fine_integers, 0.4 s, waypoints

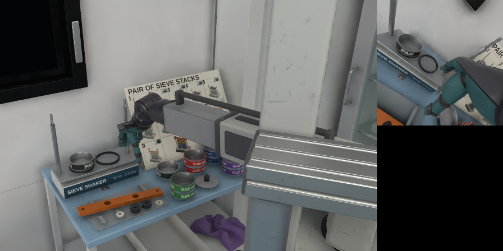R 403 677 121, 0 1 -100, 63 77 1, 93, tips 15 -10 122, 24 103 119, 6 105 123, -8 31 75, -18 31 68. Base. Camera -677 154 814, 86 26 -45, 30 -96 2
40278,67708,12054,-10566,-29578,-106,9310,1468,-1045,12214,2387,10336,11917,617,10488,12311,-835,3118,7524,-1805,3081,6772,0,0,0

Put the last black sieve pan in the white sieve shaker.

45619,60253,8270,-10560,-29575,27,9310,1476,-1044,12217,2382,10355,11928,610,10469,12302,-833,3152,7718,-1805,3181,6970,-8,30,-10
